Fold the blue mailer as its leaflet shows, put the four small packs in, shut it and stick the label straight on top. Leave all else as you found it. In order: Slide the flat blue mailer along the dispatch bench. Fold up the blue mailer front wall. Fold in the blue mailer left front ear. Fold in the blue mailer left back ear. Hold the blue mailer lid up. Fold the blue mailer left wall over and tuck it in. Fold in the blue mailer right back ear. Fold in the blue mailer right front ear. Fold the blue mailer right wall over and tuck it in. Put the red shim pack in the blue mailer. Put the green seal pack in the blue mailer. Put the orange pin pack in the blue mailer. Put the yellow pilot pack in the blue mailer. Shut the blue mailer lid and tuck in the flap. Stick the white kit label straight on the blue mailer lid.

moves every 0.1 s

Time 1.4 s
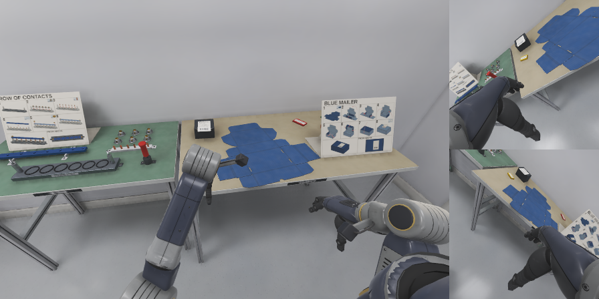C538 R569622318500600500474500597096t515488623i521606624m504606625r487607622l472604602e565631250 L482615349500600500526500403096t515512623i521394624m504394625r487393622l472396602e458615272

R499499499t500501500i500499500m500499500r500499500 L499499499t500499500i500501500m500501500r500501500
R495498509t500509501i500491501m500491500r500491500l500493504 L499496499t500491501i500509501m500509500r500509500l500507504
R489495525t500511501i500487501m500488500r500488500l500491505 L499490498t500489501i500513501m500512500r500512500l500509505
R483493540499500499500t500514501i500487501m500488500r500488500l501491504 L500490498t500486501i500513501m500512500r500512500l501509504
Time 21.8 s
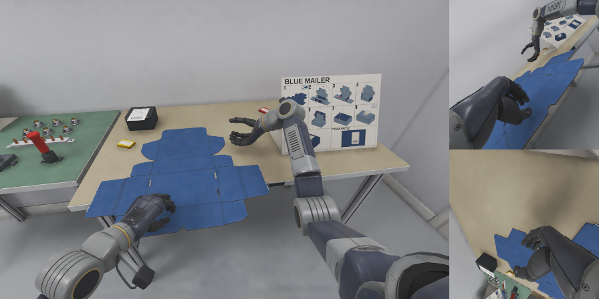C539 R506595406408507539512599512050t515514624i521579625m504580626r488580622l472582609e554601312 L458612321519586548469552420012t515467624i521440625m504439626r488439622l472437609e415628218

hold
hold
hold
hold
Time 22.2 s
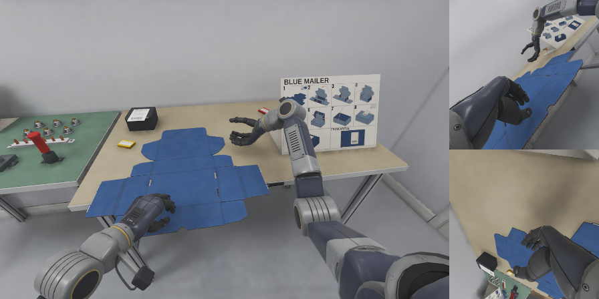C538 R506594406408506539512598512050t515514624i521579625m504580626r488580622l472582609e554601313 L458612321519585548469552421012t515467624i521440625m504439626r488439622l472437609e415629219

hold
R500501499 L500500499
R499509499 L499505499
R497519501 L499511500
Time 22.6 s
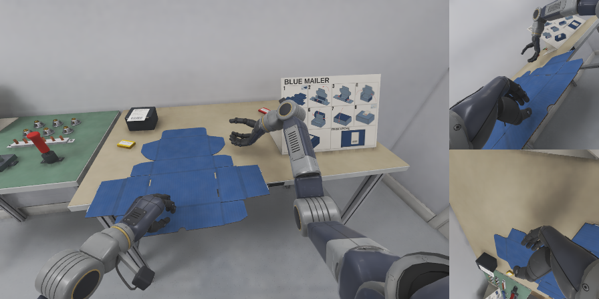C538 R506596406408506539512598512050t515514624i521579625m504580626r488580622l472582609e554602312 L458613321519585548469552421012t515467624i521440625m504439626r488439622l472437609e415629218

R496524502 L499513500501499500500
R495523502500500499500 L499513500
R488513505 L498513500
R480504508 L498513500t499501500
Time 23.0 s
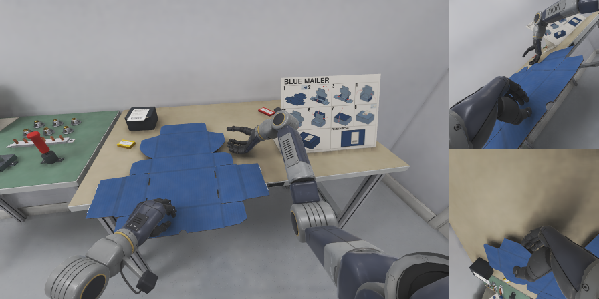C538 R503605407408507539513598512050t515514624i521579625m504580626r488580622l472582609e552604311 L458618321519585549469553421011t516466624i521440625m504439626r488439622l472437609e415628213

R476499509 L499508500e501499495
R475499509 L499501500e505502500
R476499509 L500488504e509506512
R478499508 L499477509501499500500e512508524
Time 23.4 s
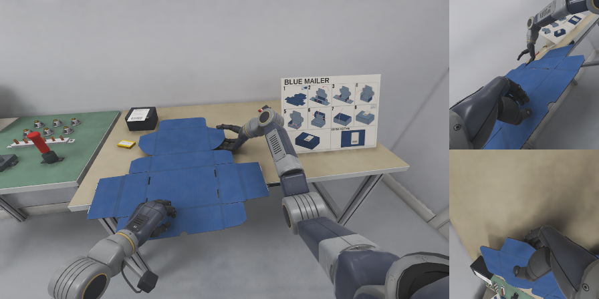C538 R492606412408507539513598512050t515514624i521579625m504580626r488580622l472582609e546599315 L457619323519585549469553421012t515467624i521440625m504439626r488439622l472437609e416629214

R487499505 L499475517504497499500e509507529
R496499501 L498477527508494498500e504504528
L497483540515488496500e515505519
L497492549520484495500
